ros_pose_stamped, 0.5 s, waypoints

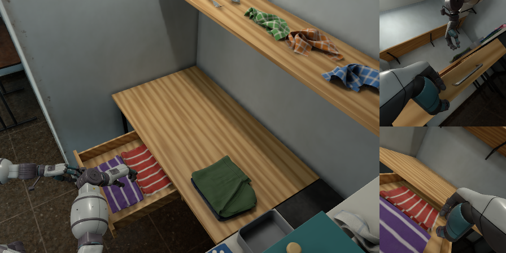R 721 -69 904, 27 3 -96, 96 12 27, 30, tips 21 33 153, 30 83 154, 6 83 155. L 520 204 751, 63 -24 -74, -69 29 -67, 29, tips 22 -33 153, 29 -82 155, 6 -82 154. Base. Camera 482 -986 2212, 39 59 -71, 85 -53 2
right_pose: {position: {x: 0.7205, y: -0.0694, z: 0.9044}, orientation: {x: 0.656, y: 0.742, z: 0.101, w: 0.090}}
right_gripper: {position: 0.0298}
right_thumb: {thumb_x: 0.0214, thumb_y: 0.0331, thumb_z: 0.1531}
right_index: {index_x: 0.0299, index_y: 0.0833, index_z: 0.1543}
right_middle: {middle_x: 0.0060, middle_y: 0.0833, middle_z: 0.1546}
left_pose: {position: {x: 0.5198, y: 0.2042, z: 0.7507}, orientation: {x: -0.521, y: 0.775, z: -0.292, w: 0.208}}
left_gripper: {position: 0.0288}
left_thumb: {thumb_x: 0.0215, thumb_y: -0.0327, thumb_z: 0.1535}
left_index: {index_x: 0.0293, index_y: -0.0823, index_z: 0.1548}
left_middle: {middle_x: 0.0059, middle_y: -0.0815, middle_z: 0.1538}
base: {forward: 0.0000, left: 0.0000, turn_left: 0.000}

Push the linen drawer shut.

right_pose: {position: {x: 0.7208, y: -0.0694, z: 0.9043}, orientation: {x: 0.656, y: 0.742, z: 0.101, w: 0.090}}
right_gripper: {position: 0.0297}
right_thumb: {thumb_x: 0.0214, thumb_y: 0.0336, thumb_z: 0.1531}
right_index: {index_x: 0.0299, index_y: 0.0834, index_z: 0.1543}
right_middle: {middle_x: 0.0057, middle_y: 0.0825, middle_z: 0.1541}
left_pose: {position: {x: 0.5818, y: 0.2046, z: 0.7495}, orientation: {x: -0.529, y: 0.759, z: -0.305, w: 0.225}}
left_gripper: {position: 0.0309}
left_thumb: {thumb_x: 0.0216, thumb_y: -0.0325, thumb_z: 0.1535}
left_index: {index_x: 0.0297, index_y: -0.0817, index_z: 0.1544}
left_middle: {middle_x: 0.0049, middle_y: -0.0855, middle_z: 0.1558}
base: {forward: 0.0001, left: 0.0001, turn_left: 0.000}
